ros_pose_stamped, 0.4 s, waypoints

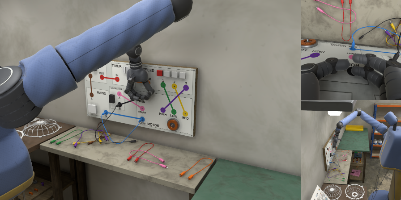R 846 -155 1077, 22 0 -98, -7 100 -1, 4, tips 0 -14 156, 15 12 158, -15 12 158. Base. Camera -398 -933 1526, 83 48 -29, 50 -87 -1
pose: {position: {x: 0.8462, y: -0.1548, z: 1.0767}, orientation: {x: -0.037, y: 0.993, z: -0.003, w: 0.109}}
gripper: {position: 0.0040}
thumb: {thumb_x: 0.0000, thumb_y: -0.0143, thumb_z: 0.1562}
index: {index_x: 0.0152, index_y: 0.0123, index_z: 0.1582}
middle: {middle_x: -0.0152, middle_y: 0.0121, middle_z: 0.1585}
base: {forward: 0.0000, left: 0.0000, turn_left: 0.000}

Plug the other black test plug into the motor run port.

pose: {position: {x: 0.8390, y: -0.1553, z: 1.0830}, orientation: {x: -0.037, y: 0.993, z: -0.003, w: 0.109}}
gripper: {position: 0.0240}
thumb: {thumb_x: 0.0000, thumb_y: -0.0234, thumb_z: 0.1586}
index: {index_x: 0.0152, index_y: 0.0223, index_z: 0.1611}
middle: {middle_x: -0.0152, middle_y: 0.0225, middle_z: 0.1600}
